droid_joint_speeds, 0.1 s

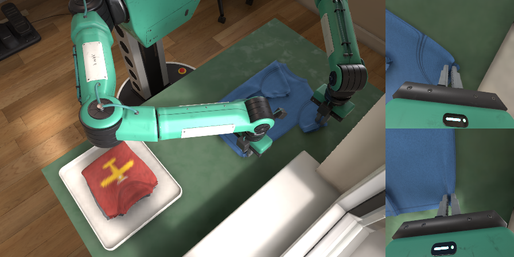R joints 94 31 -99 88 -87 82 -31, 651 -147 14, 1 1 -100, 100 -6 1, 8. L joints 97 16 -108 62 103 -78 -50, 744 109 14, 1 -1 -100, 100 -6 1, 9. Torso joints 469. Base. Camera 834 -524 846, -38 32 -87, 69 72 -3

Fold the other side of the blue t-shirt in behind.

[0.00, 0.02, 0.00, 0.05, -0.01, -0.01, 0.02, 0.95, 0.00, -0.01, -0.01, 0.02, -0.01, -0.02, 0.03, 0.95, 0.000, 0.000, 0.000, 0.00]
